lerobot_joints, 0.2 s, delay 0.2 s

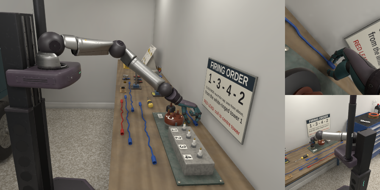R joints -39 95 -54 59 146 10 -99, 778 116 821, 29 -24 -93, 95 19 25, 29, tips 15 26 124, 24 70 126, 6 69 125, -10 40 66, -22 39 59. Torso joints 798. Base. Camera 524 -989 1329, -3 95 -32, 100 5 5
{"j1.pos": -38.7, "j2.pos": 95.1, "j3.pos": -54.0, "j4.pos": 59.4, "j5.pos": 145.9, "j6.pos": 10.3, "j7.pos": -98.7, "grip.pos": 30, "thumb_x.pos": 15.2, "thumb_y.pos": 25.7, "thumb_z.pos": 124.1, "index_x.pos": 23.7, "index_y.pos": 70.2, "index_z.pos": 125.6, "middle_x.pos": 6.0, "middle_y.pos": 69.1, "middle_z.pos": 124.9, "ring_x.pos": -9.7, "ring_y.pos": 40.0, "ring_z.pos": 65.9, "little_x.pos": -21.7, "little_y.pos": 39.2, "little_z.pos": 59.5, "t1.pos": 797.9, "forward.pos": 0.0, "left.pos": 0.0, "turn_left.pos": 0.0}

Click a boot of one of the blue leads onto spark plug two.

{"j1.pos": -30.9, "j2.pos": 89.0, "j3.pos": -38.2, "j4.pos": 55.5, "j5.pos": 131.6, "j6.pos": 3.2, "j7.pos": -102.6, "grip.pos": 33, "thumb_x.pos": 16.2, "thumb_y.pos": 22.7, "thumb_z.pos": 124.1, "index_x.pos": 24.1, "index_y.pos": 68.9, "index_z.pos": 125.2, "middle_x.pos": 6.0, "middle_y.pos": 69.3, "middle_z.pos": 125.0, "ring_x.pos": -9.7, "ring_y.pos": 40.0, "ring_z.pos": 66.0, "little_x.pos": -21.5, "little_y.pos": 39.2, "little_z.pos": 59.6, "t1.pos": 797.6, "forward.pos": -0.1, "left.pos": 0.1, "turn_left.pos": 0.0}
